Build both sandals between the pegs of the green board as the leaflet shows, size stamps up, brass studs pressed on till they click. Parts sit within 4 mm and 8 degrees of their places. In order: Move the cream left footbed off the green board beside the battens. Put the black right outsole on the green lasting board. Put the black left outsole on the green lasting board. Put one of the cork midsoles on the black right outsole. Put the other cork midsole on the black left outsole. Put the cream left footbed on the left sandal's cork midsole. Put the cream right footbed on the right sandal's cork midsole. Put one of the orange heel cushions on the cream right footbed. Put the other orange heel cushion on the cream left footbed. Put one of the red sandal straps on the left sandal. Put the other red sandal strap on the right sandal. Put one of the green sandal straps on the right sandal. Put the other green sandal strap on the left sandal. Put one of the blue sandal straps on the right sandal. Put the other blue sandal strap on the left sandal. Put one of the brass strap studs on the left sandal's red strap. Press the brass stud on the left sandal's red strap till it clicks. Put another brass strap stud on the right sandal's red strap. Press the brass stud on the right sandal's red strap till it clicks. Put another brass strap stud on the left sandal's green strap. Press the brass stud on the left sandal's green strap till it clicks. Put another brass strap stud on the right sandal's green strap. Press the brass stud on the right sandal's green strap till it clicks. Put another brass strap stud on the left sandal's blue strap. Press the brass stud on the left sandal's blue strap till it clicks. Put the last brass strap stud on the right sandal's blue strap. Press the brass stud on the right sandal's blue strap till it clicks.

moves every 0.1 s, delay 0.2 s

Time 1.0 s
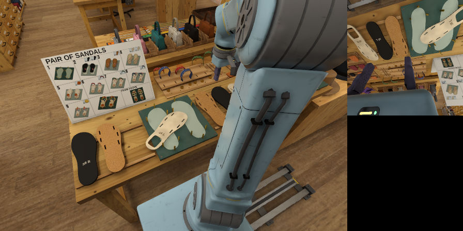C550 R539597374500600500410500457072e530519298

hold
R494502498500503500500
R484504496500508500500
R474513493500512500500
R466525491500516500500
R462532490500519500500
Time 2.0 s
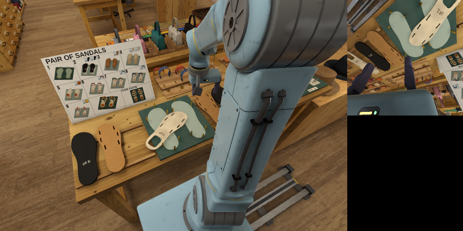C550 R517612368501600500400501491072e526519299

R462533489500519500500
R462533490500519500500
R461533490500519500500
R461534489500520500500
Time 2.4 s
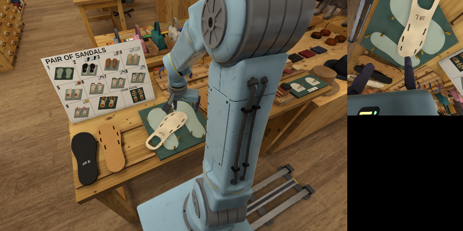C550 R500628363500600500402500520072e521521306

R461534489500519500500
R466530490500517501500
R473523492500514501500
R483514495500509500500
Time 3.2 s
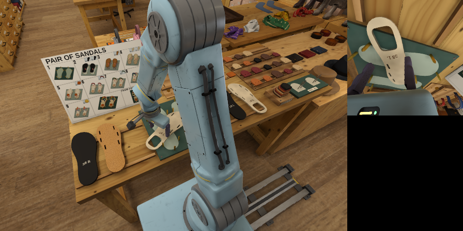C550 R477648357500600500418500557072e503529320

R500501500
R501507500
R502514501
R501517501
R500517501
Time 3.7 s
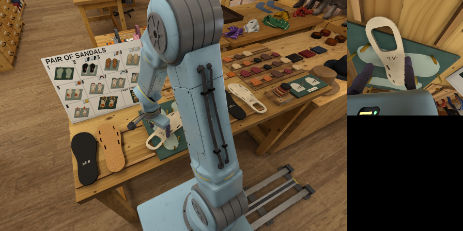C550 R477650357500600500417500556072e502530321

R500514500
R500509500
R500504500
hold
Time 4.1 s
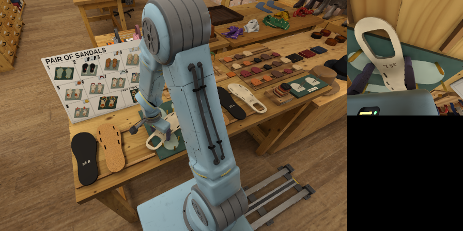C550 R477657357500600500417500556072e499533326

hold
R500500500500500500460
R500500500500500500460
R500500500500500500460
R500500500500500500490
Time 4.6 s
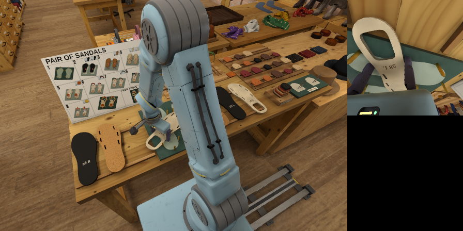C550 R477657357500600500417500556070e499534327

R500500500500500500490
R500500500500500500490
R500498500
R500486499
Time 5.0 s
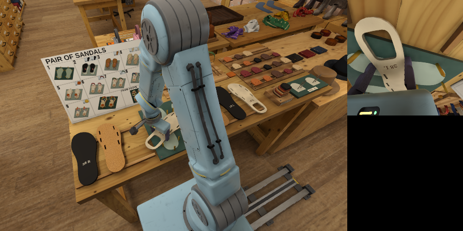C550 R477657357500600500417500556067e499534327

R499473497500498500500
R497470492500491500500
R493475487500485500500
R492485483500483500500
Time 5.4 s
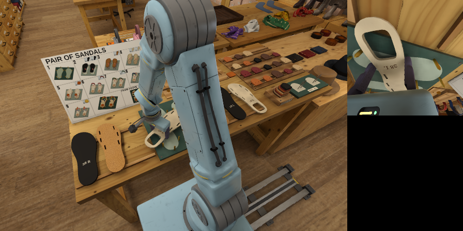C550 R477651357500600500417500555066e502531322

R492493481500481500500
R491498482500481500500
R491500482500481500500
R491501483500481500500
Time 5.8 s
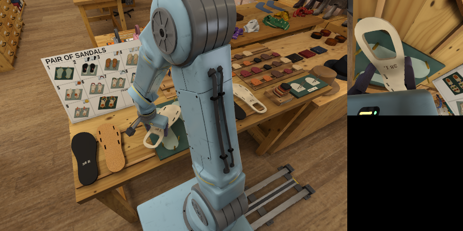C550 R474644350500600500406500533066e505526315

R489502484500482500500
R487501486500482500500
R485501488500481500500
R483501491500481500500
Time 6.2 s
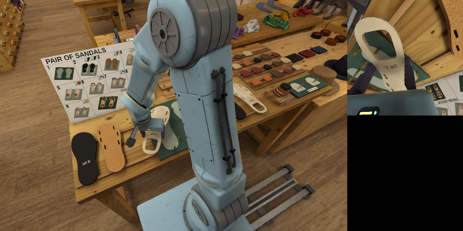C550 R470644342500600500400500504066e504526312

R481502493500481500500
R480504494500482500500e492505509
R481507495501482500500
R484514497501486500500
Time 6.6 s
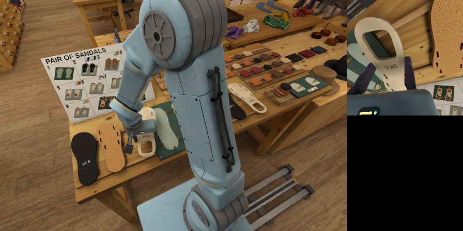C550 R462645338500600500403500475066e501527313

R489519498500491500500
R495513499500496500500
R499504500
hold
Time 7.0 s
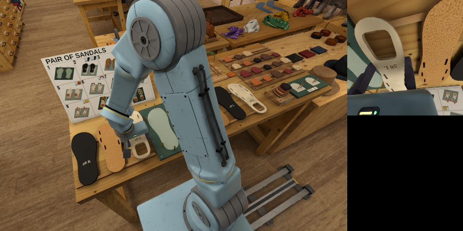C550 R455651337500600500411500455066e495531319

R500500500
hold
hold
R500500500500499500500
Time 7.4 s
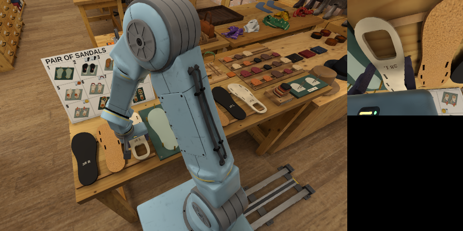C550 R455652337500600500411500454066e494531319

hold
hold
R500505500
R500510500500499500500
R500511500
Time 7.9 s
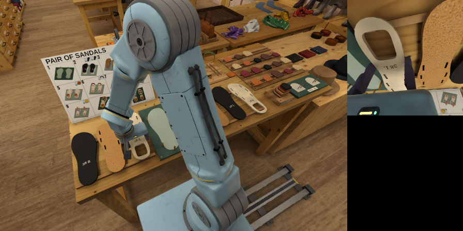C550 R455652336500600500411500454066e494532319

R501508500
R501506500
R500505500
hold
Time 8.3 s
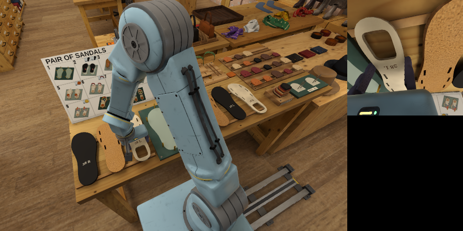C550 R455656336500600500412500453066e491534321

hold
R500500500500500501510
hold
R500501500500500500500
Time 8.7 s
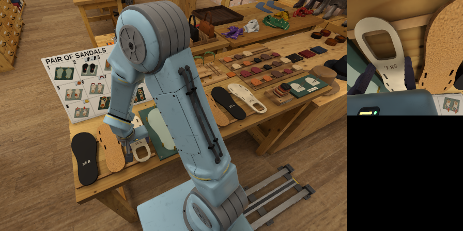C550 R455657336500600500412500453066e490534322

hold
R500500500
R499498499
R498495499
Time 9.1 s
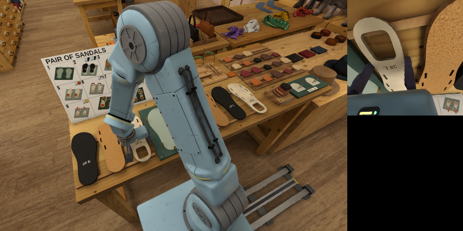C550 R455657336500600500412500453072e490534322

R499487499
R499480499
R493480497
R483485493500501500500
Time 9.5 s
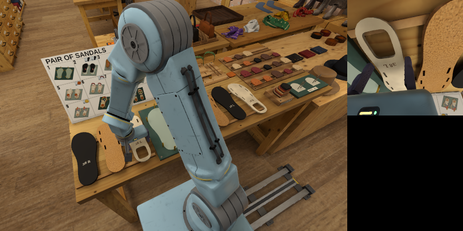C550 R455655336500600500412500453072e492533320

R470492487500502500500
R461497481500502500500
R456500479500502500500
R455500480500502500500
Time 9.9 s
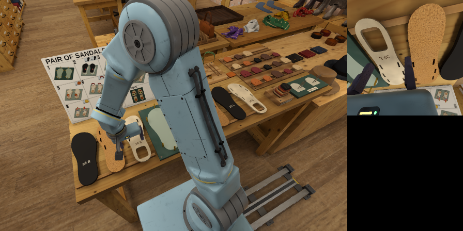C550 R447648333500600500411500454072e492531316

R455500480499503500500
R456500480499503500500
R457499480500502500500e475513495
R458499480500502500500
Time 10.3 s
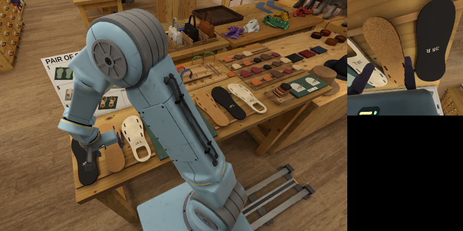C550 R428648324500600500409500458072e480535313

R466500484500502501500
R476500489
R487499494500501500500
R496500498
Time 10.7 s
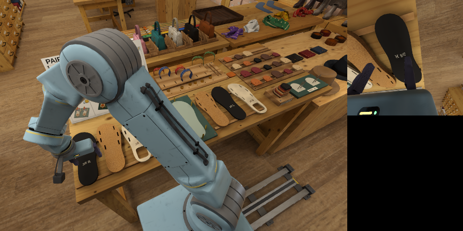C550 R410647316500600500408500461072e470541310

hold
hold
hold
R500508502500499500500
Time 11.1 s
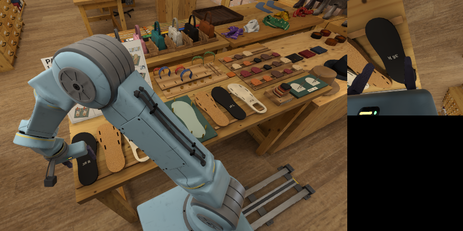C550 R407647314500600500408500461072e467542309

R500517504
R500520503
R500518501
R500513500
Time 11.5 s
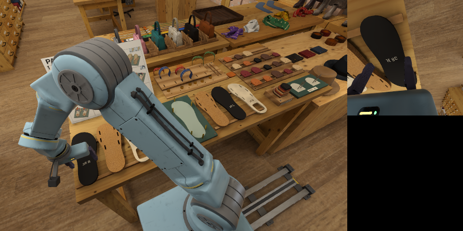C550 R407652315500600500408500461072e466544310

R501509500
R500504499
hold
R500500500
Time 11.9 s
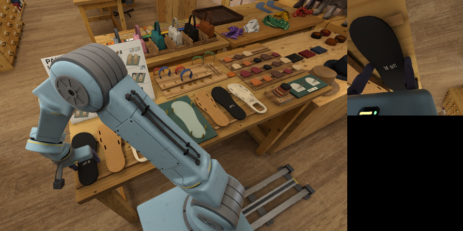C550 R407657315500600500408500461072e463547311

R500500500500500500460
R500500500500500500460
R500500500500500500460
R500500500500500501490
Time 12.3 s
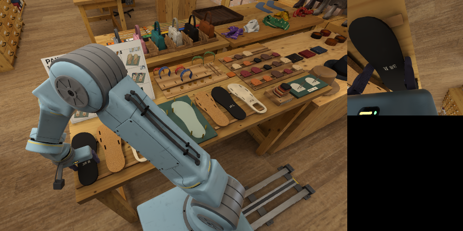C550 R407657315500600500408500461068e462547311

R500500500500500501490
R500500500500500500490
R500498500500500500490
R501486500
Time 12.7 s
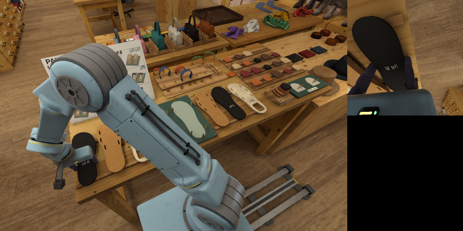C550 R407657315500600500408500461064e463547311

R504473502
R510465505
R519464510
R531471515
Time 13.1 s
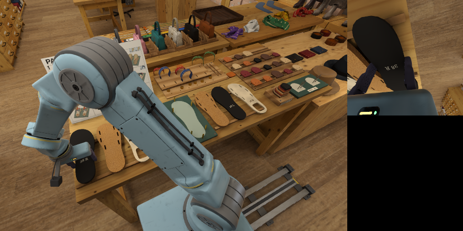C550 R408650316500600500408500460064e466544311

R541482519
R546492523
R549500523
R549504523
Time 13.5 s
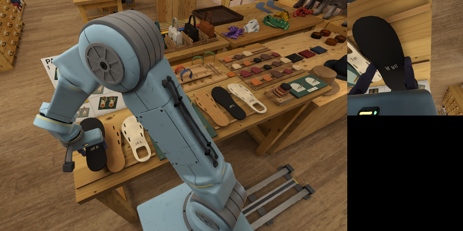C550 R423639323499600500408499461064e480534310

R549504523
R548504523
R548504523
R549504524
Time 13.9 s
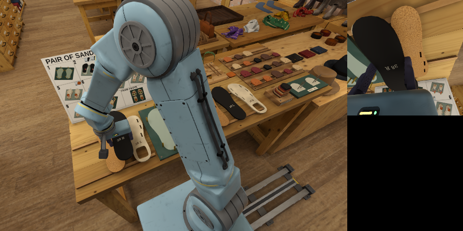C550 R445640333499600499408499460064e493529312

R549504524
R548504523
R549504523
R549504523e525499507
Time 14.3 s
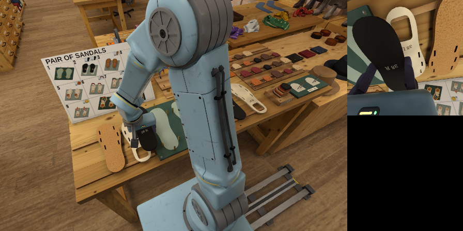C550 R466642343499600499408499460064e504526314

R549504523e525500508
R549504523e523500508
R549504523501501499500e522501508
R548504523
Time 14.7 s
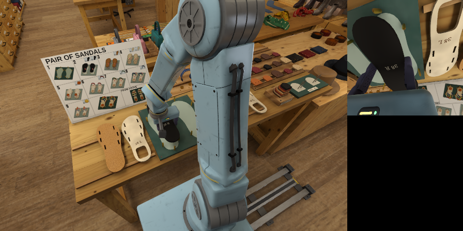C550 R488644353499600499408499460064e515526317

R547504523
R539503518
R529502513
R515501507501500500500
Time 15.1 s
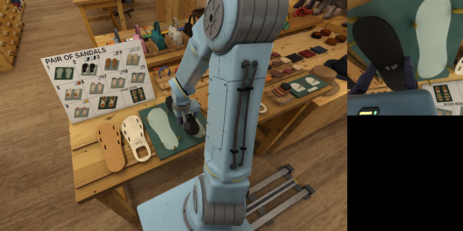C550 R509646363500600499408500461064e525527321

R504500503
hold
hold
hold
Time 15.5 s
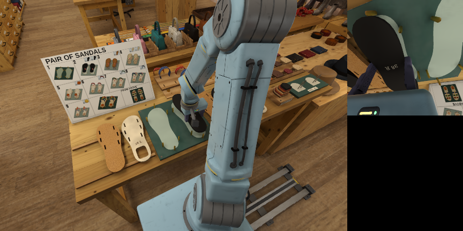C550 R514647365500600500408500461064e529527323

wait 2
R501503500500499500500
R501507501499497500500
R501512501
R500515500
R500516499
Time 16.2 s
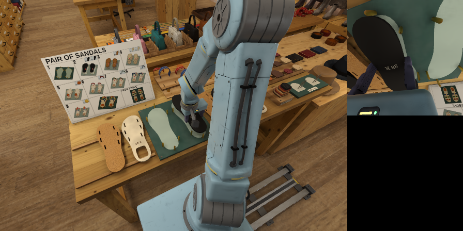C550 R514648365500600499409499459064e529528325

R500515500
R500512500
R500508500
hold
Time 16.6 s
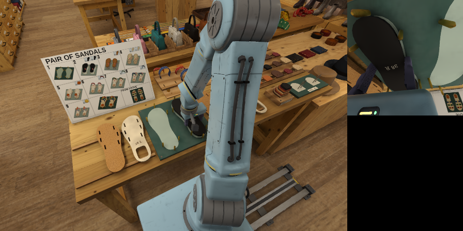C550 R514655365500600499409499459064e528532331

hold
hold
R500500500500500500510
hold
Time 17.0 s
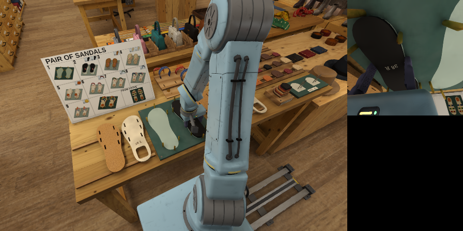C550 R514657365500600499409500459064e527533333

hold
hold
hold
R499499500
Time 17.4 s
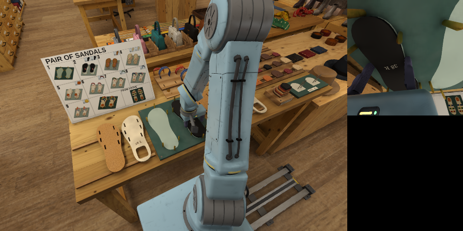C550 R514657365500600499409500459072e527533333

R499496500
R499488500
R501481500
R509481504
R519485509
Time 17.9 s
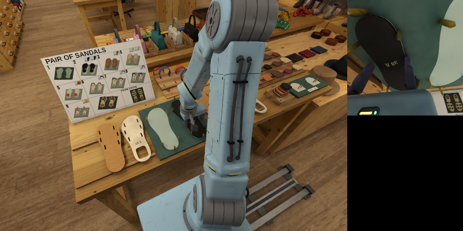C550 R514653365500600499409500459072e527531331

R532492516500499500500
R543497520500498500500
R547499522
R548499522501499500500
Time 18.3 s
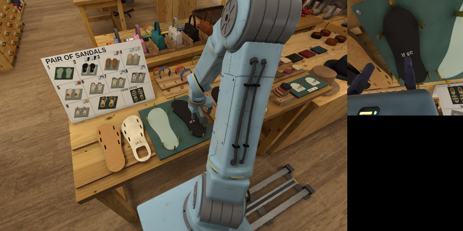C550 R525648370500600499409500458072e533529326

R548500522501498500500
R548500522
R547499522500499500500
R545499521500498500500
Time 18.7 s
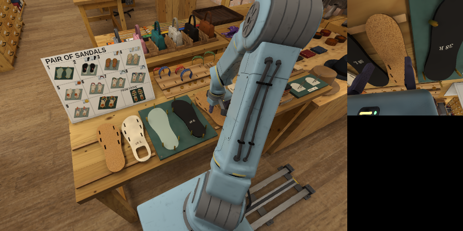C550 R546648380500600500410500455072e544532329

R538500517
R528500512
R514499507
hold
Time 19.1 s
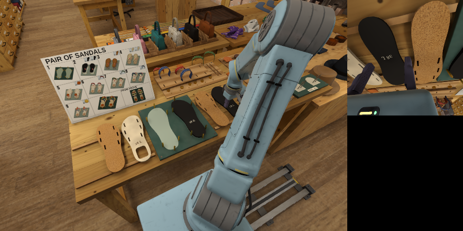C550 R564647388499600499411499454072e555537332

R500500500
hold
hold
hold
R499508500501499500500
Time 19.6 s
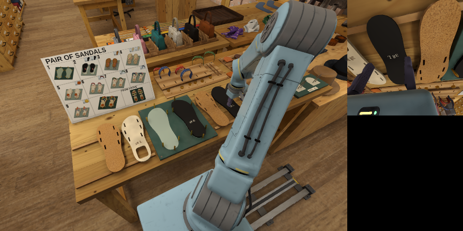C550 R566647389500600499411499454072e557538333

R498516500
R499519500
R499518500
R500513500e505507507
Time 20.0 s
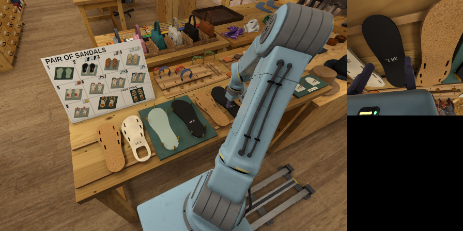C550 R566652389500600500412500453072e558540335

R500509500e504505505
Re502502502
R499501500
hold
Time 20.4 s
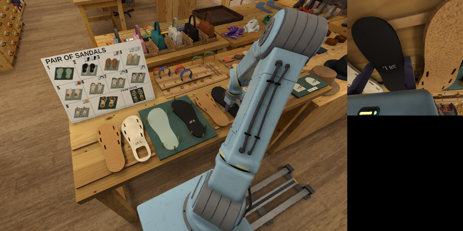C550 R566657389500600500412500453072e559543338

R500500500500500500460
R500500500500500500460
R500500500500500500460
R500500500499500500490
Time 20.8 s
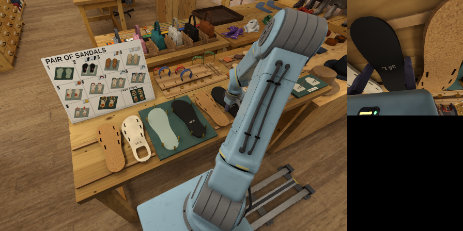C550 R566657389500600500412500453068e559543338

R500500500499500500490
R500500500500500500490
R500498499500500500490
R499486499500500500490
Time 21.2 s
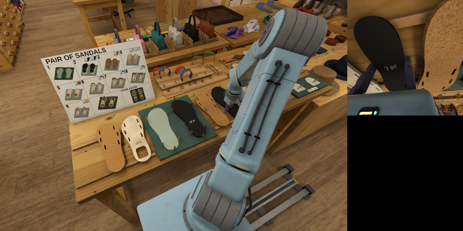C550 R566657389500600500412500453065e559543338

R498473499
R494463496
R488462490
R476471480
